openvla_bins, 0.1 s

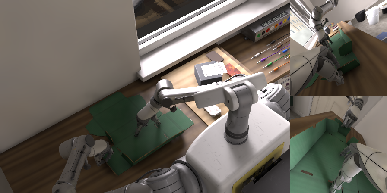R 13 155 1975, 7 65 76, -89 39 -25, 74, tips 9 -11 133, 16 113 134, 6 47 81, -10 43 71. L -171 280 1844, 14 61 78, -75 58 -32, 0, tips 17 -35 121, 21 -50 121, 7 -47 70, -11 -44 62. Base. Camera 2383, -8 -65 -75

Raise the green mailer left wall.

128 128 128 128 128 128 146 128 128 128 128 128 128 128 128 128 128 128 128 129 123 125 123 124 132 0 128 127 128 128 128 128 128 127 127 128 128 128 128 128 128
